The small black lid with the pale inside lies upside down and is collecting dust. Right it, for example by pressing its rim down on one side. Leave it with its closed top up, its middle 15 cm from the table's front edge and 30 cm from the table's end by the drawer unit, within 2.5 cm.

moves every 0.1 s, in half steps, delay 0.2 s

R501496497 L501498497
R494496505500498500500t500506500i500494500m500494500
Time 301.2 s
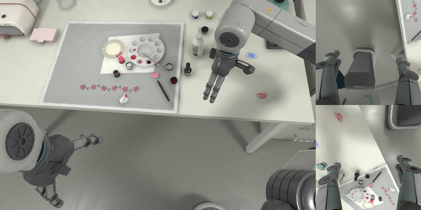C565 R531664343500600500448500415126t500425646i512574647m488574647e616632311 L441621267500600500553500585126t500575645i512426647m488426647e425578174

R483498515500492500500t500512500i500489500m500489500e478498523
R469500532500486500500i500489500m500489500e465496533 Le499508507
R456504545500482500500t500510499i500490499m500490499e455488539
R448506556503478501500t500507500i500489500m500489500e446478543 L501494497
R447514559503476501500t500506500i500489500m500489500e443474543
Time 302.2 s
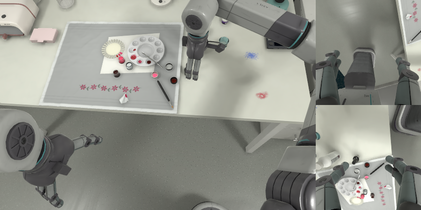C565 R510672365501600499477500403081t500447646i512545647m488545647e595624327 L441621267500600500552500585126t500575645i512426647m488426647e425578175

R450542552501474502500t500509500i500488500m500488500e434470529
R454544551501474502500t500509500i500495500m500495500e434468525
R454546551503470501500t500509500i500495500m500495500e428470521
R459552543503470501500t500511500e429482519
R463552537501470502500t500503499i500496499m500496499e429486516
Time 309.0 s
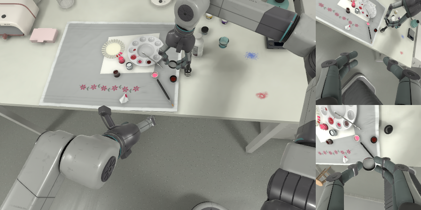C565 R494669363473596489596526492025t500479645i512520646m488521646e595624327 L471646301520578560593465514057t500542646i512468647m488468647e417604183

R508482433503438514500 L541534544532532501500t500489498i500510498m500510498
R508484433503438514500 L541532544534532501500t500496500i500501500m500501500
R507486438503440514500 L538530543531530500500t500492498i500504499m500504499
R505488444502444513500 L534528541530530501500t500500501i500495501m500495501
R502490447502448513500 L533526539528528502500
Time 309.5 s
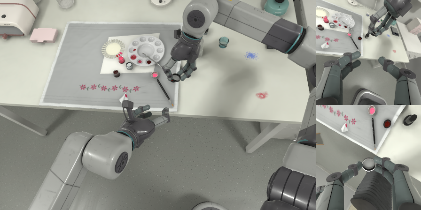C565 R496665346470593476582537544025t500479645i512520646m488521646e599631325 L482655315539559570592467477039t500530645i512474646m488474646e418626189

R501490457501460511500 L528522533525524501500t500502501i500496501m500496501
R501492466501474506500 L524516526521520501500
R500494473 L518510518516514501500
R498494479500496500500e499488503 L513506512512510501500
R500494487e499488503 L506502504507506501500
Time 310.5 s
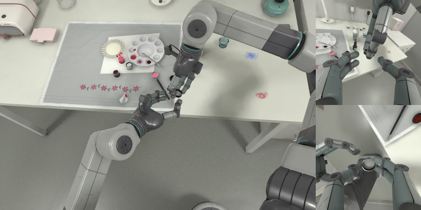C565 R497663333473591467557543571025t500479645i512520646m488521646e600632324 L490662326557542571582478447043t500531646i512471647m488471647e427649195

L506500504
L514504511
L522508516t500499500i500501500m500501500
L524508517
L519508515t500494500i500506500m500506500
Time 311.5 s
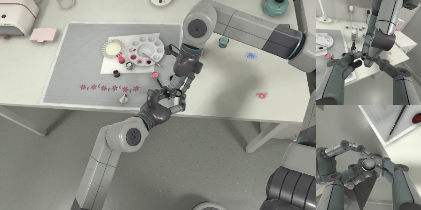C565 R497663333473591467557542571025t500479645i512520646m488521646e600632324 L496665331557542571582478447031t500525645i512477646m488477646e433650200

Lt500491498i500507498m500506498
Lt500489498i500509498m500506498
hold
Lm500504499
Rt500507498i500494498m500494498 Lt500492497i500510497
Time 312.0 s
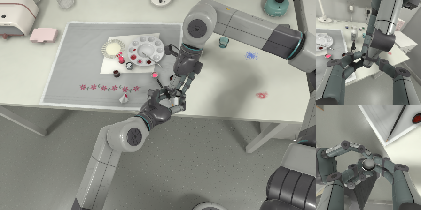C565 R497663333473591467557543571025t500479645i512520646m488521646e600632324 L496665331557542571582478447023t500521645i512478647m488484645e433650201

R501496497t500502500i500498500m500498500
R501494497t500499500i500501500m500501500
R504494498t500499500
R504490498t500498500i500502500m500502500
R506480504t500498500i500503500m500503500
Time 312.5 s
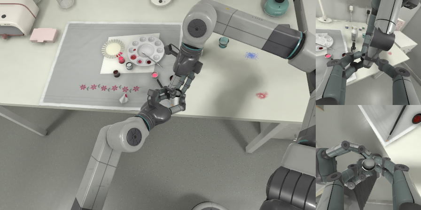C565 R497663333473591467557543571028t500477645i512521647m488522647e600632324 L496665331557542571582478447022t500521645i512478647m488486644e433650201

R511468508t500495500i500508500m500506500 L499496498497498499500
R522462520t500494500m500506500 L502496499488492486500
R531460534 L504496500476482472500
R535466538 L507498501459470451500
R534472536 L509496504447460435500e505482511
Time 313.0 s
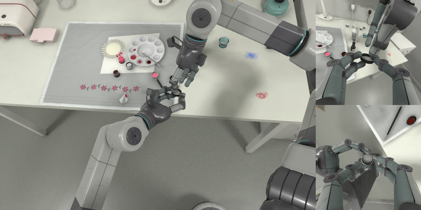C565 R501656338473590467557543570041t500471645i512529647m488528647e600632324 L496666332557543571582466455022t500521645i512477647m488486644e433649201

R531482529t500499500m500501500 L509496509439454425500e509480513
R524488521 L512496510435452421500e511480517
R519494515 L512496510434450419500
R515498512 L513496512434450419500
R512500510 L513494512433450417500
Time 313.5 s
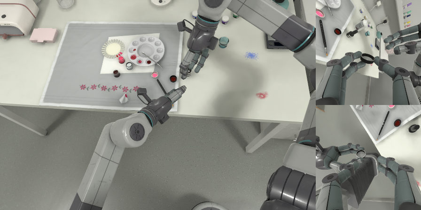C565 R508652346473590467557543571043t500469645i512529647m488529647e601633323 L498666334557543570545412517022t500521645i512477647m488486644e434644204

R510502506 L515496512433450417500
R506506499 L513496512433450417500
R502510495 L512496510434450419500
R496514488 L509498509435450421500
R491516482 L508496507432450420500
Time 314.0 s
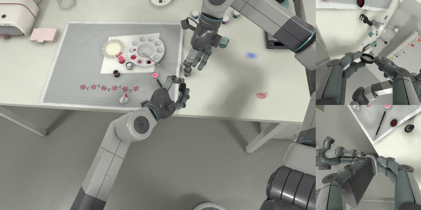C565 R510654348473590467557543571043t500469645i512529647m488529647e601635323 L501665338557542571463437568022t500521645i512477647m488486644e437639207

R486518478 L506496504439454425500
R485516476 L504494500446460433500
R488512477 L504496498457468448500
R492506484 L501496497470478464500
R495502491 L503498496483488480500
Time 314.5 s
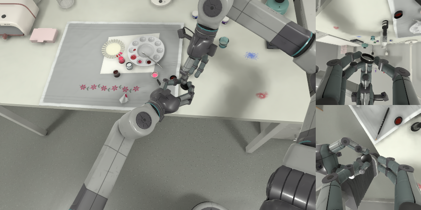C565 R507659343473591467557542571043t500469645i512529647m488529647e602636322 L502665340556543571419511558022t500521645i512477647m488486644e438633209

hold
hold
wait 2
L500494496
L501492493
hold
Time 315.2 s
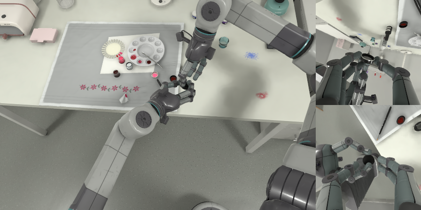C565 R506660343473591467557543571043t500469645i512529647m488529647e602636322 L503666340557543570418522553022t500521645i512477647m488486644e438632209

hold
hold
R499502494 L501496497
R495510491t500502500i500498500m500498500
R494516488t500503499i500497499
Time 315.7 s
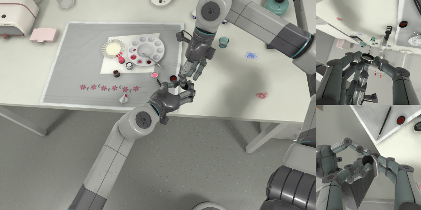C565 R506660342473590467557543571043t500469645i512529647m488529647e602636322 L503665340557543570418522553022t500521645i512477647m488486644e438632209

R492516488t500502500i500497500
R495510491t500506500i500493500m500493500
R497504495t500510500i500490500m500489500
R500502496t500503499i500498499m500497499
Rt500501500i500499500m500499500
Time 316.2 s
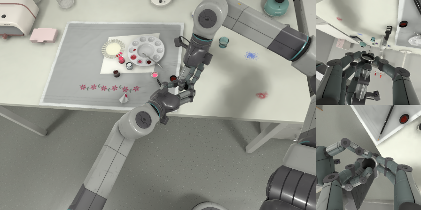C565 R504664341473590467557543570031t500476645i512523647m488523647e602637322 L503665340557543570418522553022t500521645i512477647m488486644e438632209

Ri500499500m500499500
Rt500505499i500496499m500495499
Rt500509498i500493498m500492498
Rt500512497i500492498m500491498
Rm500492498 Lt500495499i500509498
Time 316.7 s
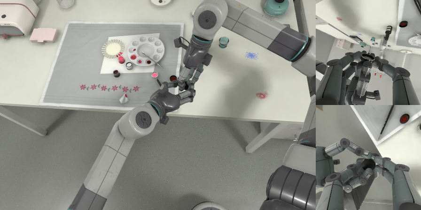C565 R504664341473590467557543571026t500477645i512520646m488521646e602637322 L503665340557543570418522553022t500521645i512477647m488486644e438632209

L500496496t500498499i500503499
Lt500501500i500499500m500499500
L497494495t500501500m500498500
R501498497t500508497i500495498m500493498 L495492491t500502500i500498500m500497500
R505500502t500507498i500496499m500494499 L488486481t500502500i500498500m500497500
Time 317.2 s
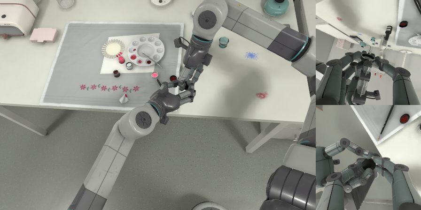C565 R504664341473590467557543571025t500478645i512519646m488520646e602637322 L503665340557543570418522553024t500522645i512476647m488486644e437632209

R513504507 L479480468t500506500i500495500m500492501
R523508515m500494498 L466468455t500507500i500495499m500489501
R537516524e511510490 L456458444m500489501
R557524532504500495500e519516484 L448450434m500492501
R573530537509500491500 L449448432m500496501e448462441
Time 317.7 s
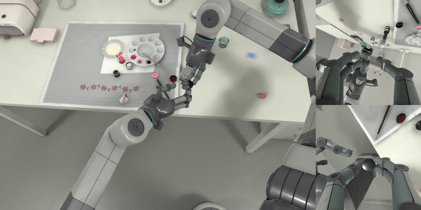C565 R508667344473590467557543570025t500478645i512519646m488520647e604640320 L496659331556543571418522552039t500529645i512471646m488475645e428626201

R584538540514502488500 L453450439
R587540539518502486500t500508497i500495498 L465456453
R589546533517502485500t500509497i500494498m500493498 L478472466
R586550532517502485500t500510497m500492498e528516468 L484478477
R580558529517502485500i500493498e534506465 L491486487
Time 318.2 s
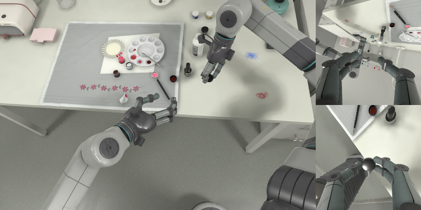C565 R530678355482596478561528574025t500478645i512519646m488521646e611648312 L485649318556543570418522552043t500530645i512470646m488471646e418618188

R575564524519500484500t500508498i500495499m500493498e532502466 L496490493
R564566519517500485500t500506498i500496499m500494498
R550568515516502487500
R535566507514502488500
R520556503511500490500t500507498
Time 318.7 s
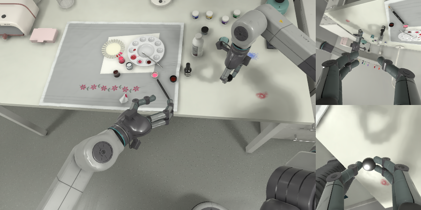C565 R548696362494600493565509576025t500478645i512520646m488521646e619651302 L484647316557543570418522553043t500530645i512470646m488471646e417617186

R509542500510500493500
R504530498
R501514497504500498500
R501502497
hold
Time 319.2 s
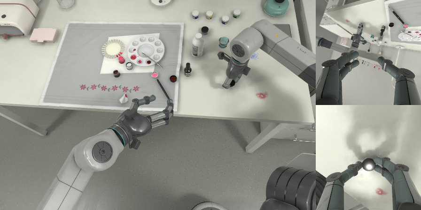C565 R551707363500600500565500576025t500478645i512519646m488521646e621651300 L484647316557543570418522553043t500530645i512470646m488471646e417617186

R501496497
hold
hold
hold
R499496498
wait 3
R501498497
R501502497
R501506497
R501508497
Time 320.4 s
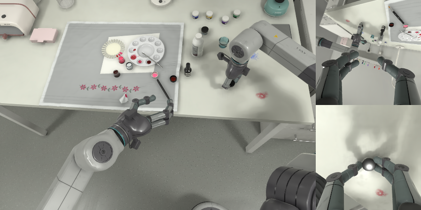C565 R551707363500600500565500576025t500478645i512519646m488521646e621651300 L484647316557543570418522553043t500530645i512470646m488471646e417617186

R501508497
R501508497
R501496497t500509497i500494498m500493498
hold
hold
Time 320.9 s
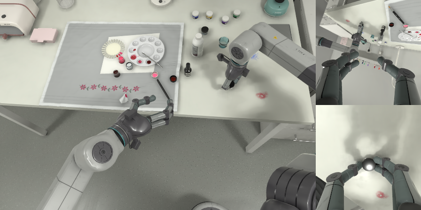C565 R551709363500600500565500576025t500478645i512520646m488521646e621652300 L484647316557543570418522553043t500530645i512470646m488471646e417617186

hold
hold
hold
Rt500505498i500497499m500496499
Rt500501500i500499500m500499500
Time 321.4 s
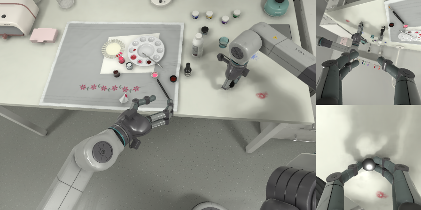C565 R551709363500600500565500576025t500478645i512519646m488521646e621652300 L484647316557543570418522553043t500530645i512470646m488471646e417617186

Rt500499500i500501500m500501500
Rt500499500i500502500m500502500
Rt500498500i500503500m500503500
Rt500498500
Rt500498500i500502500m500502500
hold
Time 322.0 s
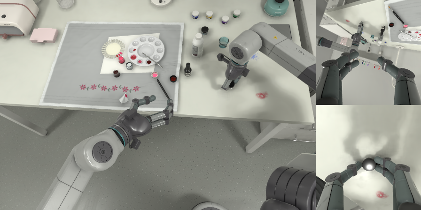C565 R551709363500600500565500576030t500476645i512522646m488523646e621652300 L484647316557543570418522553043t500530645i512470646m488471646e417617186

R501492497t500496500i500505500m500504500
R501480497t500490500i500511500m500510500
R501462497t500487500i500514500m500513500
R499444498
R499430498
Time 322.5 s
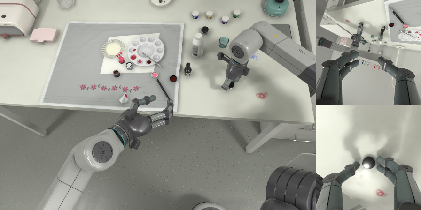C565 R551705363500600500565500576048t500467645i512532646m488532646e621651300 L484647316557543570418522553043t500530645i512470646m488471646e417617186

R499424498
R501432497
R501448497
R501466497
hold
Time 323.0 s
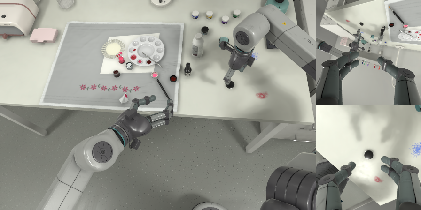C565 R551689363500600500565500576059t500461645i512537646m488537646e620649302 L484647316557543570418522553043t500530645i512470646m488471646e417617186

hold
hold
hold
R501496497
hold
